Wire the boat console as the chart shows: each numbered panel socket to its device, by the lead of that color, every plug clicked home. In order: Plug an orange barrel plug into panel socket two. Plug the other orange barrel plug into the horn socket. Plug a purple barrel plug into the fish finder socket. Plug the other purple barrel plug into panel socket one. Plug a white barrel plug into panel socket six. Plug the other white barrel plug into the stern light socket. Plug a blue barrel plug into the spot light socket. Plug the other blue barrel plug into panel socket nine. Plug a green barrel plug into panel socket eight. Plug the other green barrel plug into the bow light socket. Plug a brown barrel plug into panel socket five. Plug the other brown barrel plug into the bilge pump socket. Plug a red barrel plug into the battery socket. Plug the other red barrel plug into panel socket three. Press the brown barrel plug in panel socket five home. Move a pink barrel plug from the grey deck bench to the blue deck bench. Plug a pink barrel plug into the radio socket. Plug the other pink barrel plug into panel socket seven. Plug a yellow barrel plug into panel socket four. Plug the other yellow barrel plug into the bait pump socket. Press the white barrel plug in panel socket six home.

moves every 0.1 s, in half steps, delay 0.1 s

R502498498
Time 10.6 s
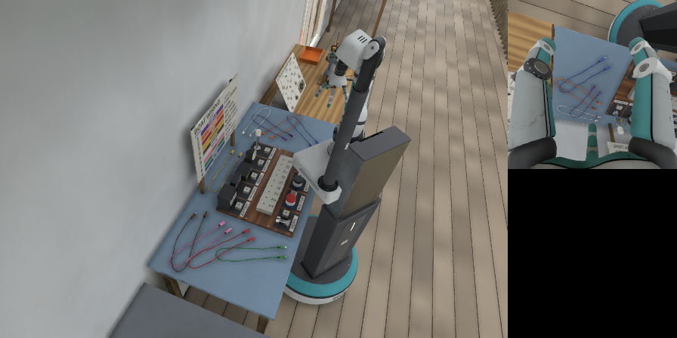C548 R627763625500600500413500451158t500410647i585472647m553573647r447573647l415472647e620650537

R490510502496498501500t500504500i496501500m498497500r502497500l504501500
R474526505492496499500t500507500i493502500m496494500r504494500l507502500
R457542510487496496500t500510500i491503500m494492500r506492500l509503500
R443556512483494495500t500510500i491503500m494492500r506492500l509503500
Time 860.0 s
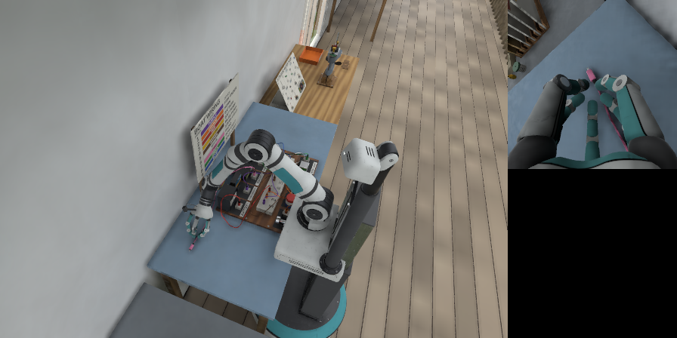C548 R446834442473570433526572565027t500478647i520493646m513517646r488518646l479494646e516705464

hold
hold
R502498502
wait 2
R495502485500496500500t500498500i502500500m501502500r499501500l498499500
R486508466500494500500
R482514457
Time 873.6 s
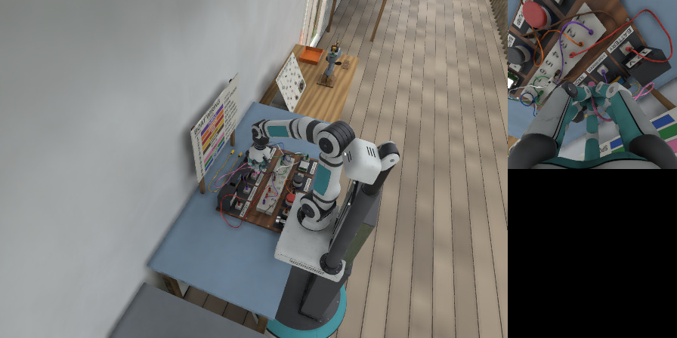C548 R521789512499600499414500551001t500492644i508497645m505507645r495507645l491497645e577675443

R575530600504484497500
R576536596502486498500
R578544592502488500500
R578552581502490500500
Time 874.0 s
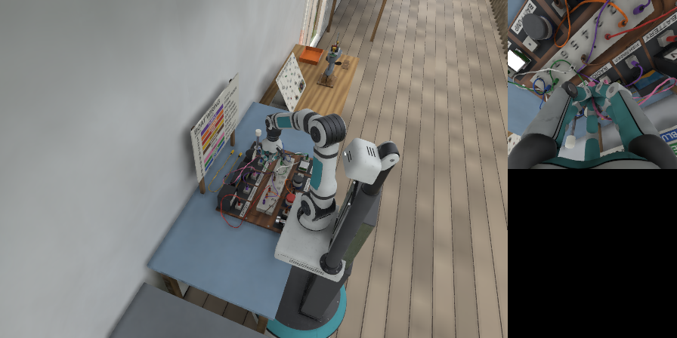C548 R540798536499600499408500540001t500492644i508497645m505507645r495507645l491497645e572677459

R573560566
R553566545
R531570527504498497500
R514564512
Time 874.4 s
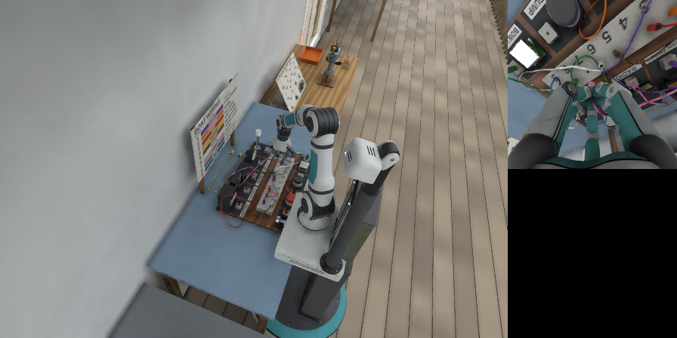C548 R551810546499600499407500538001t500492644i508497645m505507645r495507645l491497645e571680470

R507552503502500500500
R502528500
hold
hold
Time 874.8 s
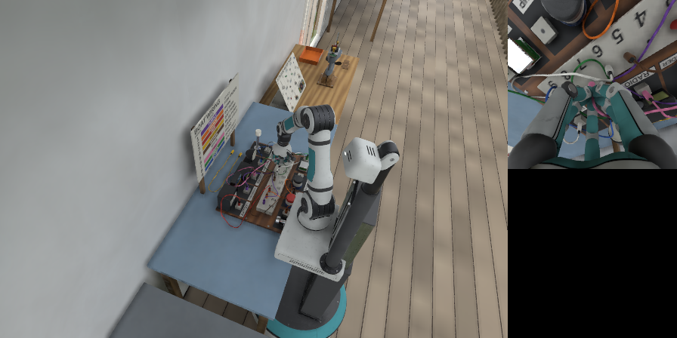C548 R552819547500600500407500537001t500492644i508497645m505507645r495507645l491497645e570684478

hold
hold
R500500498
hold
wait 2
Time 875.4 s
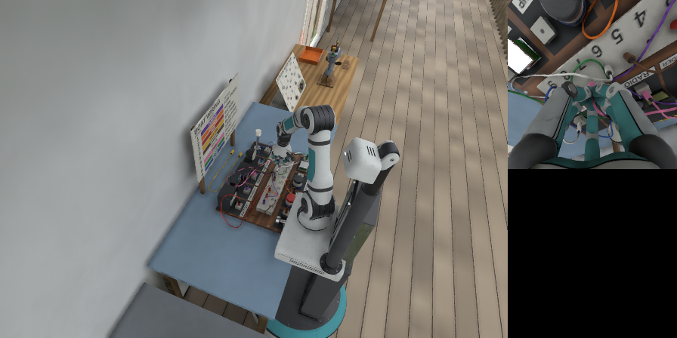C548 R552819547500600500407500537001t500492644i508497645m505507645r495507645l491497645e569684478

R500508500
R502518500
R502516500
R500510500
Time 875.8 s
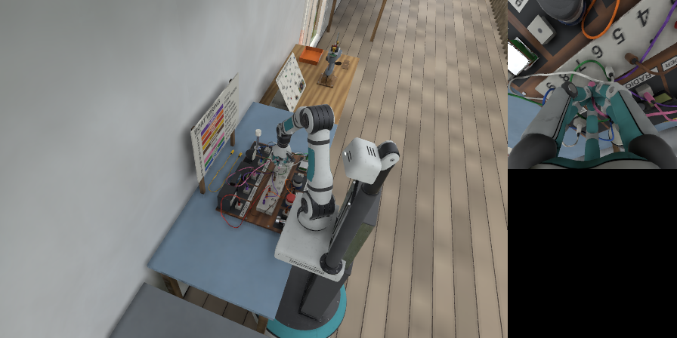C548 R552822547500600500407500537001t500492644i508497645m505507645r495507645l491497645e569685480

R498508500
R500508500
R502508500
R504510499
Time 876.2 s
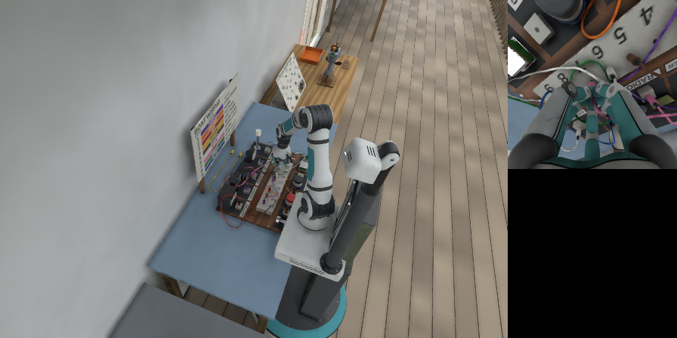C548 R552824547500600500407500537001t500492644i508497645m505507645r495507645l491497645e569685481

R504516499
R502520500
R502520500
R502520498
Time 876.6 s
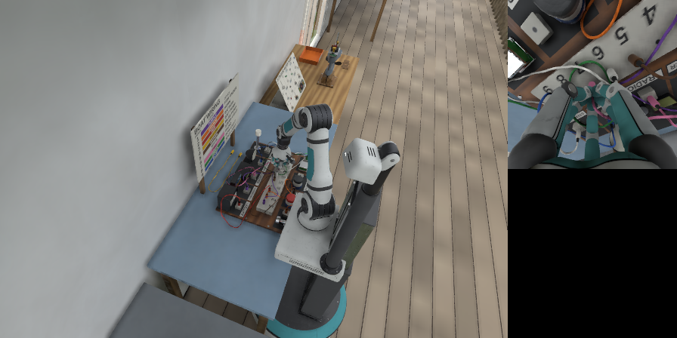C548 R552825547499600500407500537001t500492644i508497645m505507645r495507645l491497645e568686482

R502516498
hold
R502504500
R502496500
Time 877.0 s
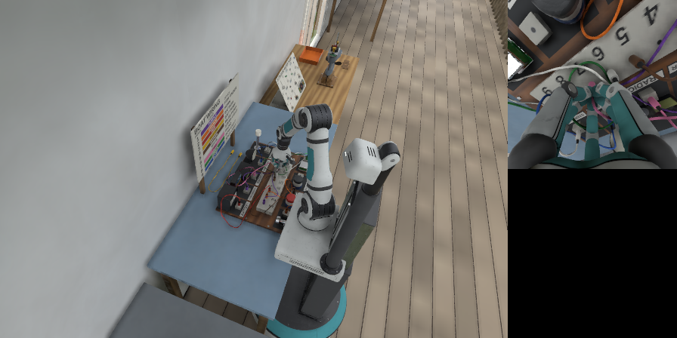C548 R552826547499600500407499537001t500492644i508497645m505507645r495507645l491497645e568686483

R502494500
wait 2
R500502500
R500510500
hold
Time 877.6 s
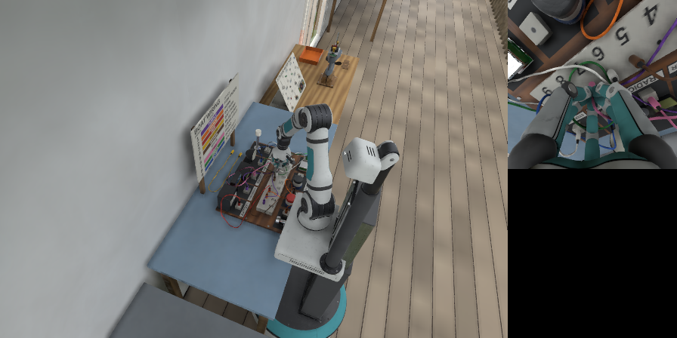C548 R552826547500600500407500537001t500492644i508497645m505507645r495507645l491497645e568686483

Ri464512463m478469463l536512463
R500506500t500518486i473509475m483477475r517477475l528509475
R500502498t500501497i493502493m496494493r504494493l507502493
R500500498t500488502i510497501m506509501r494509501l490497501
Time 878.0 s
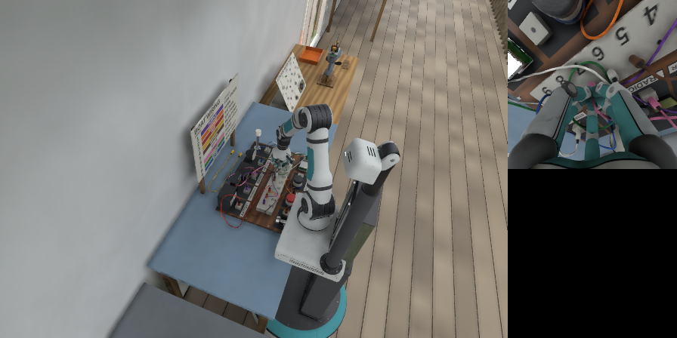C548 R552826547500600500407500537001t500492644i508497645m505507644r495507645l491497645e568686483

R500496500t500486503i513496502m508511502r492511502l487496502
Rt500487504i515496504m509512504r492512504l486496504
R500494498t500495501i513497503m504506502r496506502l494498502
R499492496t500500501i510499503m501502501r499502501
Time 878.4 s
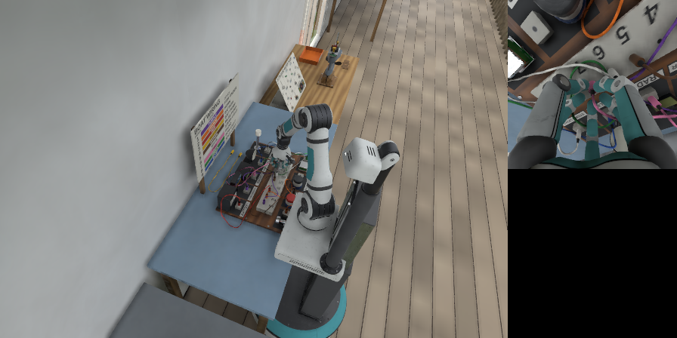C548 R552825547500600500407500537029t500477647i520492646m513518646r487518647l478493647e568686482

R499490496t500502500i507500502l501500500
R502484498m500499500r501499500
R502474498i503501501
R500462498i502501501
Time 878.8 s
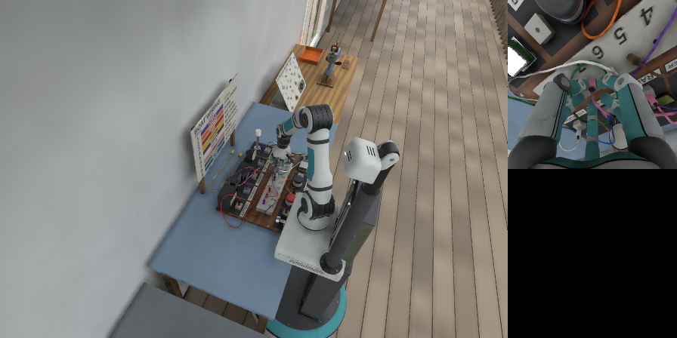C548 R552823547500600500407500537027t500479647i524492647m513518647r487518647l479493647e569685481

R500452498t500498500m501501500r499501500l499500500
R500436500500504500500t500496500i499500499m502503500r498503500l497499500
R496422503500510500500i498499499
R477414516500522500500m501502500
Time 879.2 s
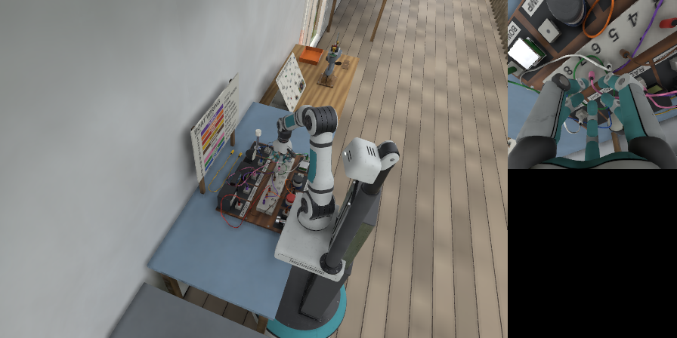C548 R551808547500600501409500541032t500475647i525493647m514519647r486519647l477492647e571681471

R455414533498532500500
R432432549498538500500
R417454560500542500500
R408474566500546500500
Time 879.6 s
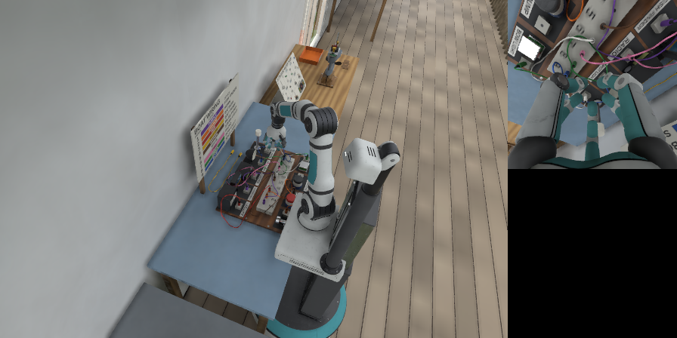C548 R537793557500600500423500564034t500475647i525492647m515520647r486520647l476492647e567682473

R406488566500548500500
R407496568500548502500
R407504570500548502500
R415530566500542502500
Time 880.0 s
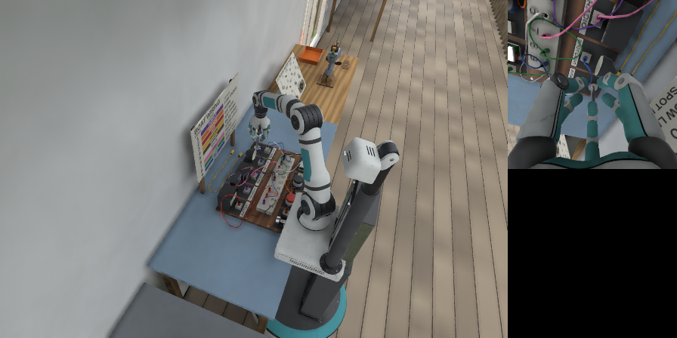C548 R519791570500600500448500585034t500475647i525492647m515520647r486520647l476492647e560688483

R425558558500534502500
R445578545502522502500
R465588533502512502500
R479584520
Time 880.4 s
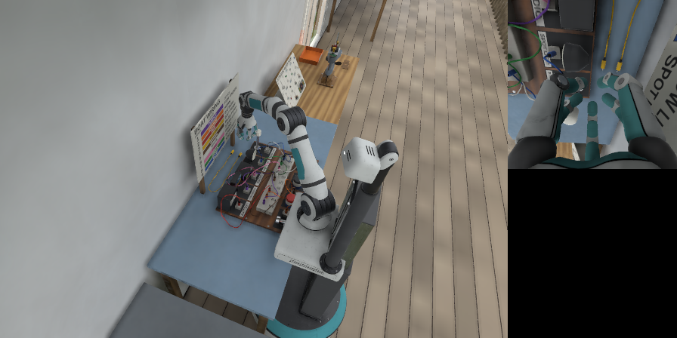C548 R504805582501600499468501595034t500475647i525492647m515520647r486520647l476492647e549703498

R486574513
R489558508
R491544504
R496524501
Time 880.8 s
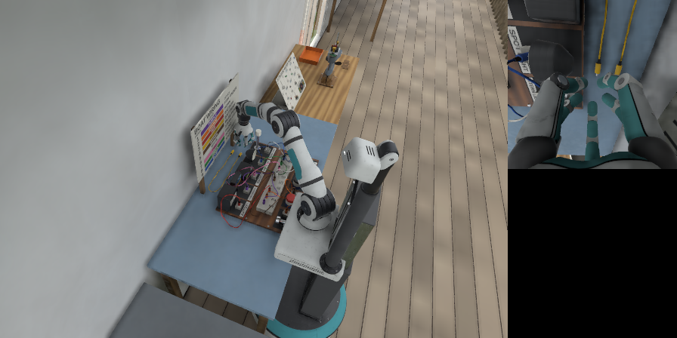C548 R500821585500600500469500595034t500475647i525492647m515520647r486520647l476492647e544713505

hold
hold
hold
hold
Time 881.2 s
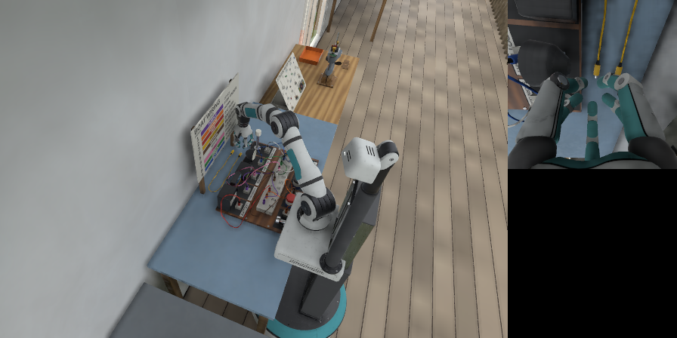C548 R500823586500600500469500595034t500475647i525492647m515520647r486520647l476492647e544715506

hold
hold
R501496496
hold
R502498498
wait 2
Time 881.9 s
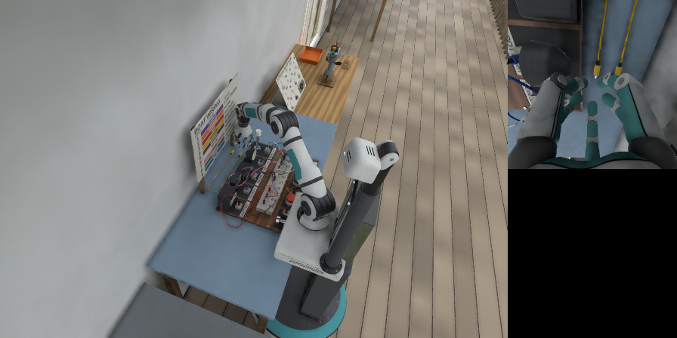C548 R500823586500600500469500595034t500475647i525492647m515520647r486520647l476492647e544714505

R495514497
R489532496
R485540495
R487540496
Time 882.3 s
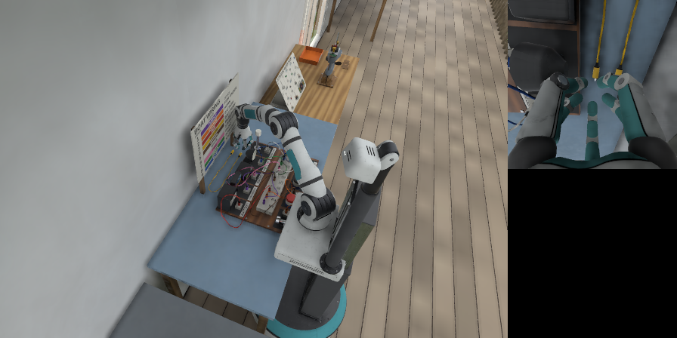C548 R498828585500600500469500595034t500475647i525492647m515520647r486520647l476492647e542718507

R493538497
R497538496
R500534498
R500530498
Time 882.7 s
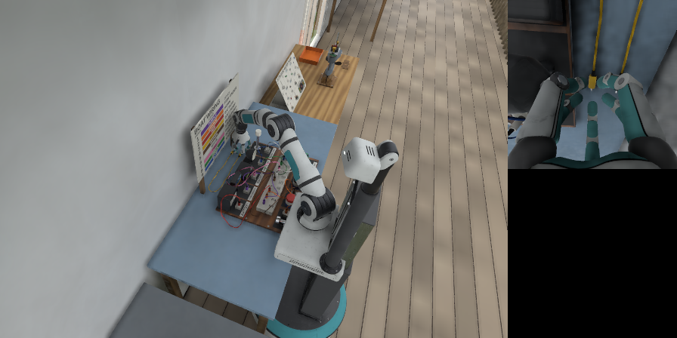C548 R496837585500600500469500595034t500475647i525492647m515520647r486520647l476492647e540723509

R500524498
R500518498t500503500i497501500m499499500r501498500l502501500
R500512500t500506500i494502500m497496500r503496500l505502500
R500506500t500506500r503496500
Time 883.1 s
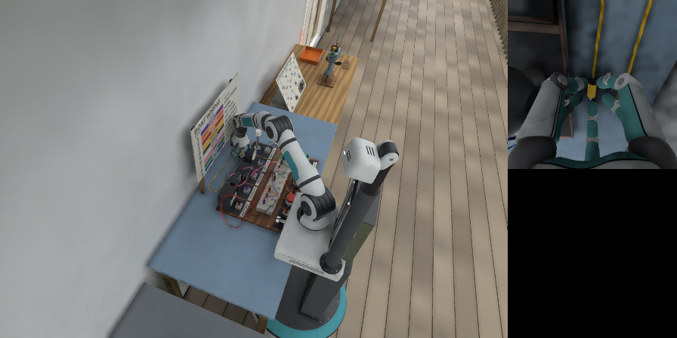C548 R496842585500600500469500595033t500475647i524492647m515520647r486520647l477492647e539725510

R502502498t500501500i499501500m497496500r503495500l505502500
Rt500500499i500500499m497496500r500500499l505502500
Rm497496500l505502500
Rm497496499l501500499
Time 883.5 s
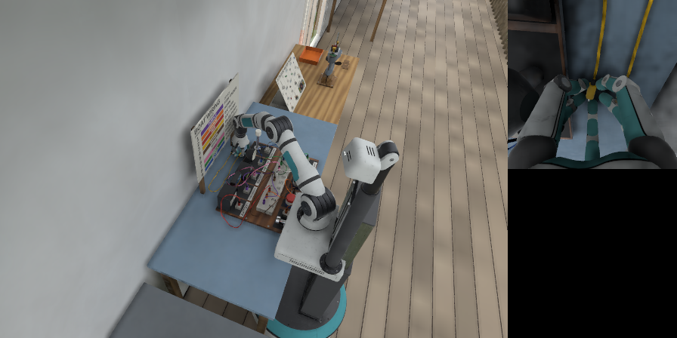C548 R496842585500600500469500595025t500478647i522494647m511515647r488518647l482494647e539725510

Rm497495500
Rm497496500
Rm497496500
Rt500505498i493502497m497496497r504494497l507502497
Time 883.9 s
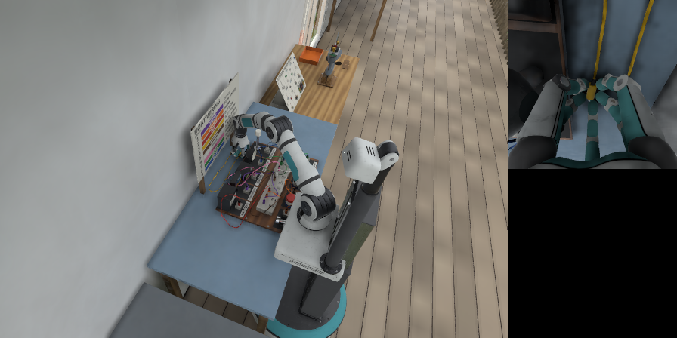C548 R496842585500600500469500595022t500478647i522493647m507510647r487518646l482494646e539725510

R502494498t500510495i486504493m494492493r508489494l514505493
R504484497t500514493i481505490m492489490r510485491l519506489
R504472497i483503491r505489494
R504466497t500508496i488499494l514508491
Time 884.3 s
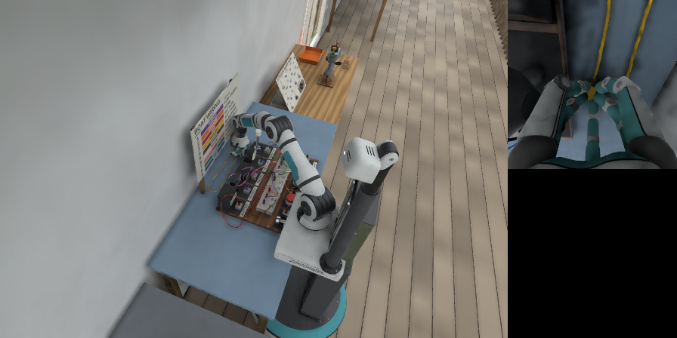C548 R496841585500600500469500595009t500484644i516498644m505506643r494513643l488494645e540725510

R502476498i489500494m493491493r504491495l513508492
Rl513508491
hold
hold
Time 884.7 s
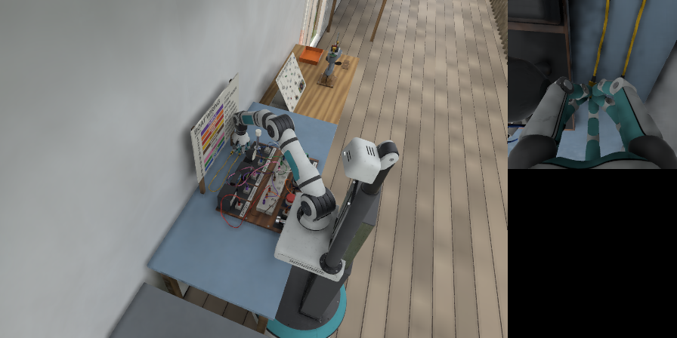C548 R496837585500600500469500595005t500488642i512495642m505505643r494511643l488493645e540722509

R502508502500504500500
R501518508500508500500
R502520510500512500500
R502516510500512500500m493492493r503492495
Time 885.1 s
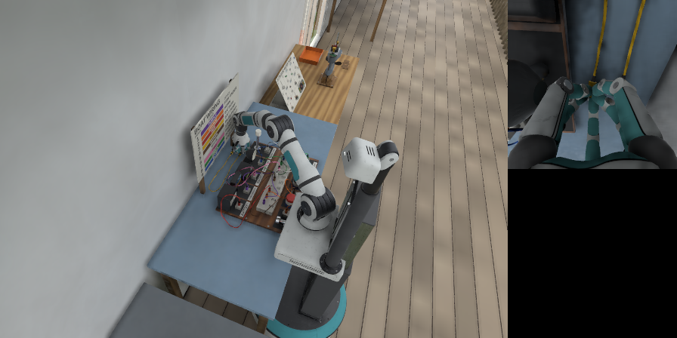C548 R497839586500600500472500596005t500488642i512495642m505505643r494511643l488493645e540724510

R503510506t500500501i496502498m496496496r501495497l508506494
R502508500502502500500t500494504i503500503m504507503r498503502l497500501
Rt500487505i511498505m511515505r493510504l488497503
Rt500484505i513497504m511516504r493510503l487496503
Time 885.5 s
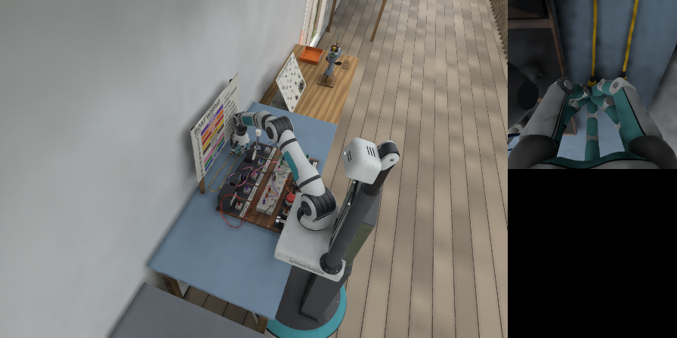C548 R496840588500600500477500597007t500488642i512496643m505507643r491512644l488496644e540726511

Rt500483505i513496503r495507502
R501508496t500483506i506498501
Rt500497502i502499501m502502501
Rt500503499
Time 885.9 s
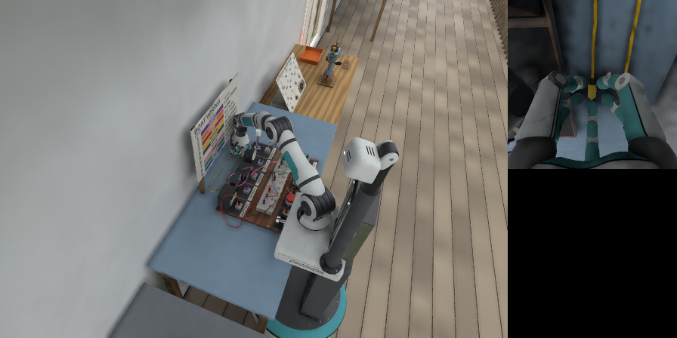C548 R497842588500600500477500597036t500471647i525492646m514520646r486520646l477492646e539727511

R501496496500496500500t500504499i499500500
R501500496500488500500
R501502494500482500500t500501500
R501502492500480500500
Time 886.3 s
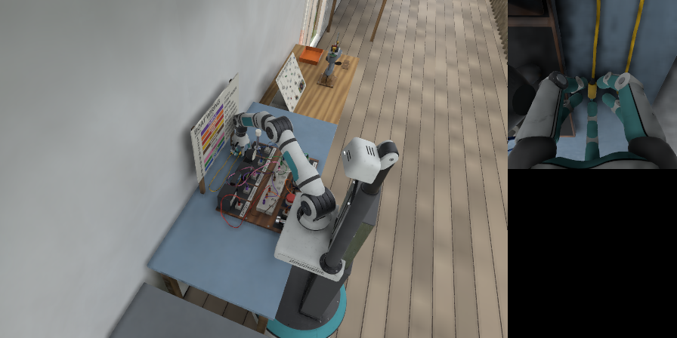C548 R497842587500600500472500596035t500474647i525492647m515521647r485520646l476492647e539726511

R499502494
R502504498500496500500
hold
hold
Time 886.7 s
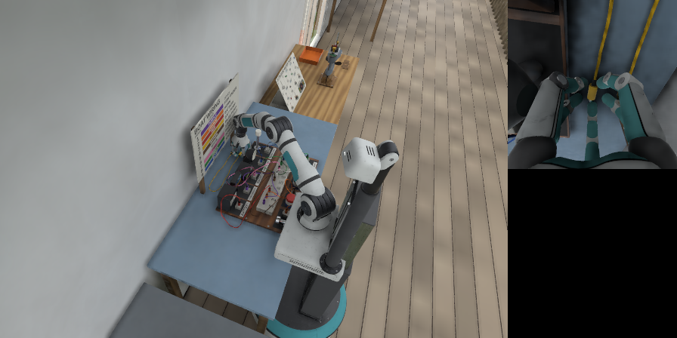C548 R497842586500600500464500593034t500474647i524492646m515521647r485520646l476492646e539726511

R499500496500494500500
R497498496500488500500i500501500
R497498496500486500500
R497498496500484500500m501500500
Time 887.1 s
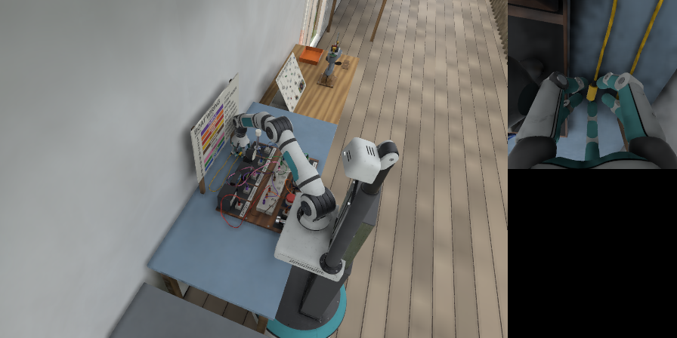C548 R496842586500600500459500591034t500475647i524492646m514520647r485520646l476492646e539726511

hold
hold
hold
Rt500503500i497501500m498497500r502498500l503501500
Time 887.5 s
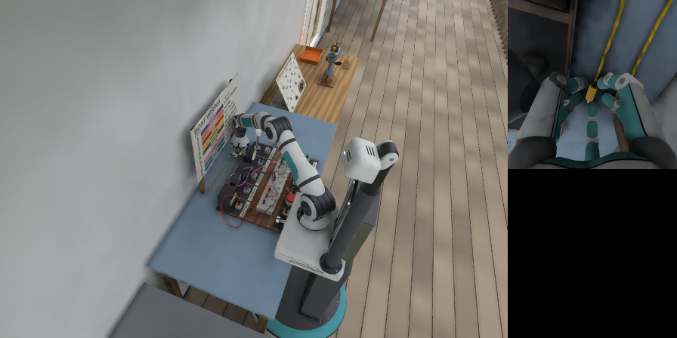C548 R496842586500600500454500589034t500475647i524493646m515520646r485520646l476492646e539726511

R502500498t500505500i495501500m497496500r502497500l505501500
Rt500505500r502497500
Rt500505500i495501500m497496500r503497500l505502500
Rt500501500i495501500m497496500r503496500l505502500
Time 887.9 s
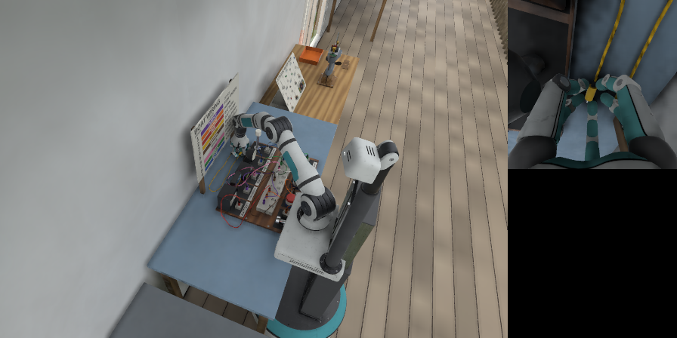C548 R496842586500600500454500589027t500479647i521494647m513517647r487518646l480493647e539726511

Rt500499500i495501500m497496500r499500500l501500500
Ri494501499m497496500l500500499
Ri498500499m497496500
Rm497496500
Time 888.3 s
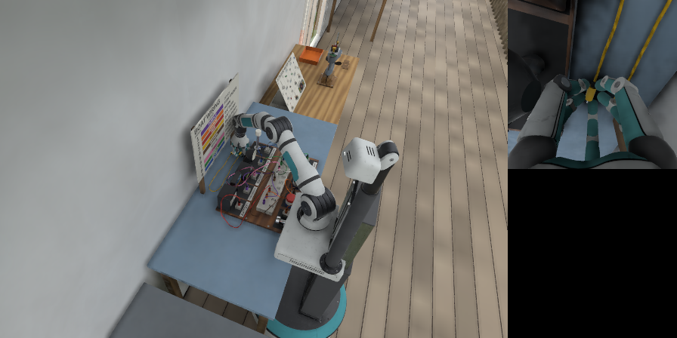C548 R496842586500600500454500589023t500478647i519494648m510513647r488518647l481493647e539726511

Rt500504498i495501498m498497498r503496498l505502498
Rt500509496i488504494m495493494r507490495l511504495
Rt500513494i482506490m491488490r510485491l517506491
Rt500512494i481505489m492489491r510484490l517506490
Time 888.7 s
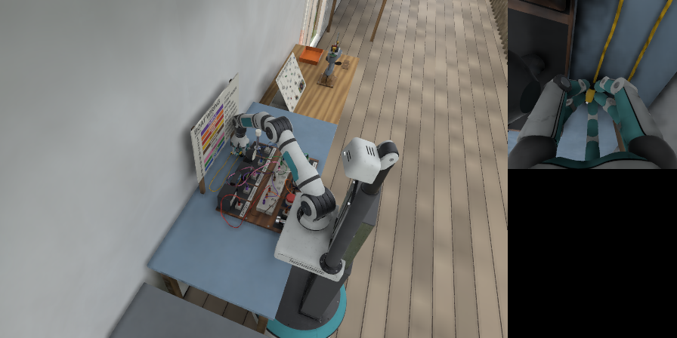C548 R496842586500600500454500589018t500480646i517495647m506508645r489517646l482494646e539726511

Rl515506491
Ri481504489l513507492
Rl512508492
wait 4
Rl512509492
hold
R502496500
R504488497500504500500i480503489m493490493l511510493
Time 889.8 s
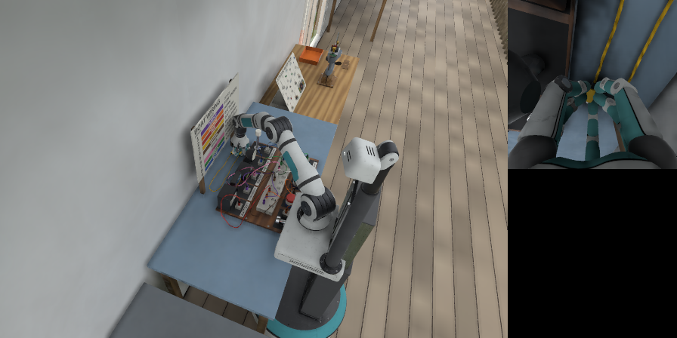C548 R496842586500600500454500589015t500482646i517496646m505507644r489517646l485493645e539726511

R506478497500510500500
R506470497500516500500
R506474499500514500500
hold
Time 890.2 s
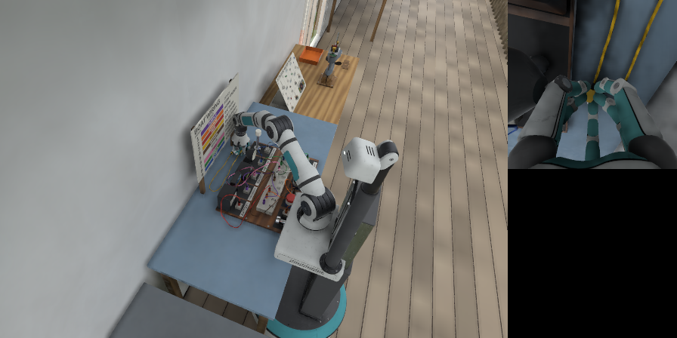C548 R497838586500600500461500592015t500482646i516496646m506507644r489517646l485494645e540723509

hold
hold
Rr509484489l511511492
R503486495
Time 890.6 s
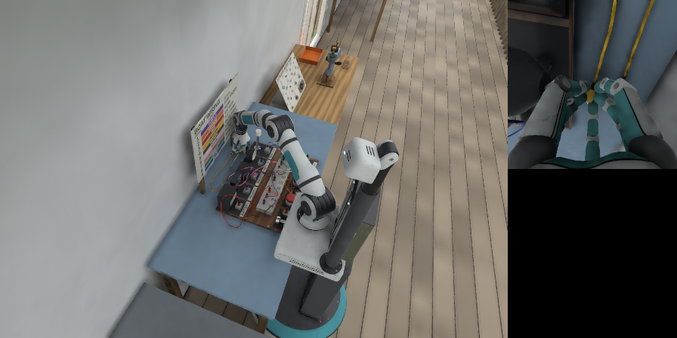C548 R497837586500600500463500593015t500482646i516496646m506507644r489517646l485494645e540723509

R505466495
R508446497
R509434496
R515426491
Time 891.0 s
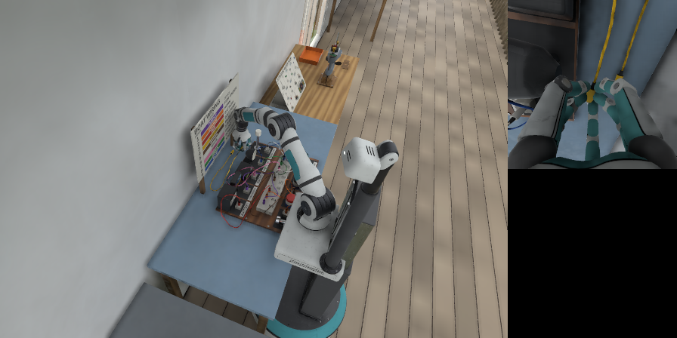C548 R498829586500600500462500593015t500482646i516496646m506507644r489517646l485494645e541719508

R518416489
R521404480502492500500i480503488m494490492l510512492
R521392468504474499500
R515384461504456497500
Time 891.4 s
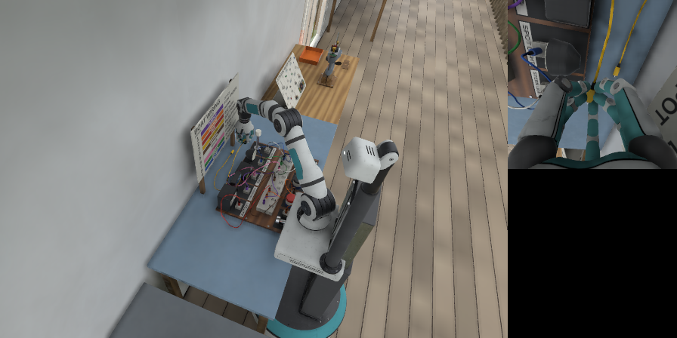C548 R502810582500600501458499591015t500482646i516496646m506507644r490517646l485494645e546708501

R507382458508442497500
R498380458512430498500
R494380454514424499500
R488380445516426501500
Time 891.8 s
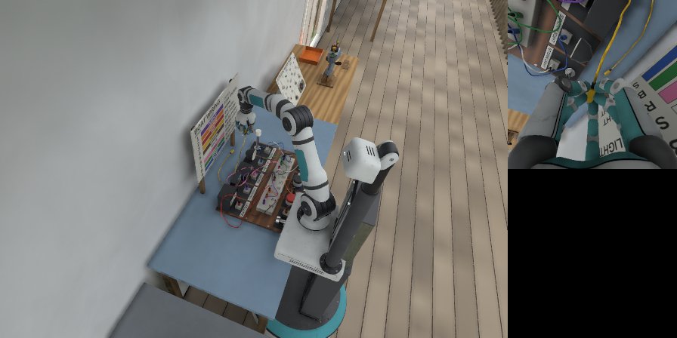C548 R502784574499600509421494561015t500482646i516496646m506507644r490517646l485495645e552693487

R480382437521430504500
R472386426524436508500
R466392417523444512500
R461404410519452515500
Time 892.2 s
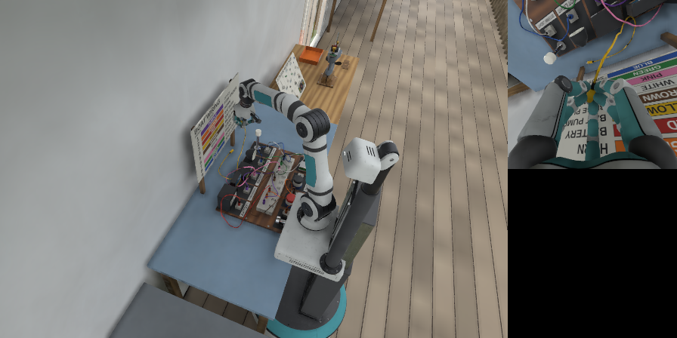C548 R497759559486597522402483512016t500482646i516496646m506507644r490517646l485495645e562680466

R458418402515462514500t501510495r508483490l509512494
R452430393510470510500
R447436386508474511500
R444440382508476511500
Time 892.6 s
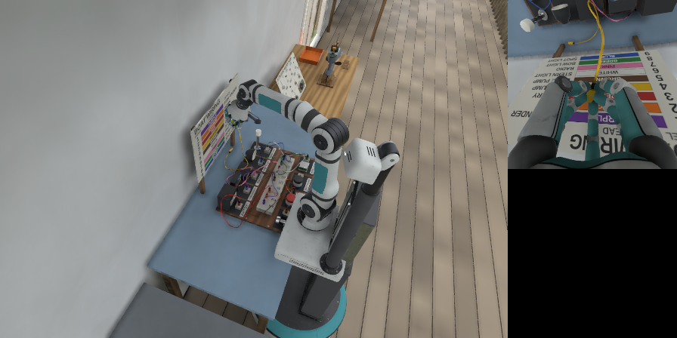C548 R486741537471592527405475483016t500482646i516496646m506507644r490517646l484495646e573675448

R442444381506478509500
R442446383504476509500
R442448385504474509500
R445450386504474509500
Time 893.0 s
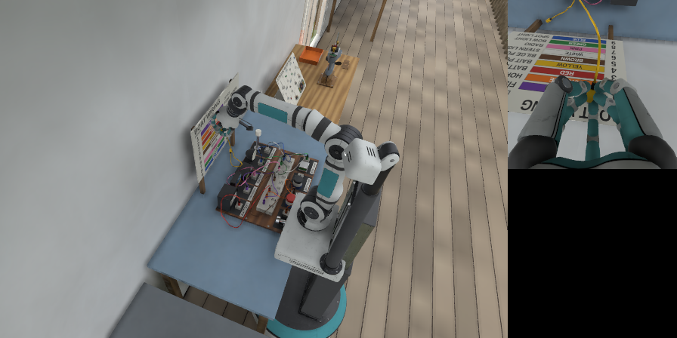C548 R473729510459588526412470464016t500482646i516496646m506507644r490517646l484495646e582675438

R443452386502474512500
R441452387502474512500t501510494i480504488m494491493r508482489l510512492
R441452387502474510500
R441454387502476510500
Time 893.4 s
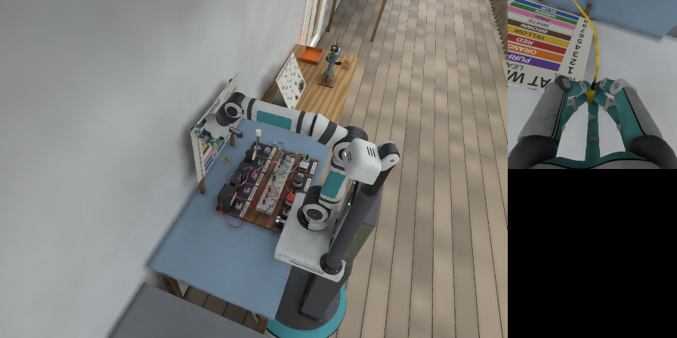C548 R460718484448583520423465446016t500482646i516496646m506507644r489517646l485495646e588675437

R441454387500476510500t501510495l509512493
R439456387500476510500
R439458389500476510500t501510495
R439458391500476510500t501510495
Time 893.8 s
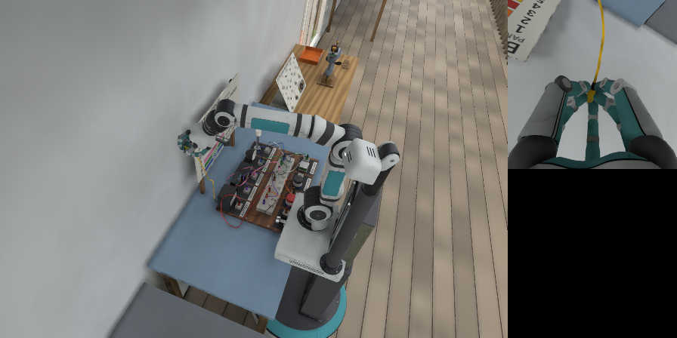C548 R447708459440579511437461433016t500482646i516496646m506507644r489517646l485495645e585675440

R442458395498478509500t501510495
R442456397498478509500t501510495
R442456397498478509500t501510495
R445458400498480509500t501510495
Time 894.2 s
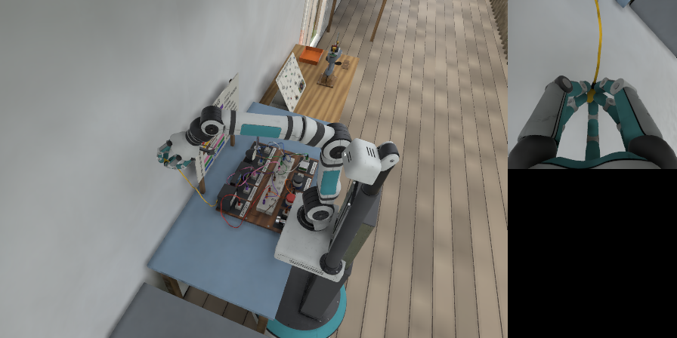C548 R434699434434575501451458423015t500482646i516496646m506507644r489517646l485495645e576675440

R450460405499482508500t501510495
R456464415499484508500t501510495
R461466422497488507500t502510495r508481489
R467468431497490507500t502510495
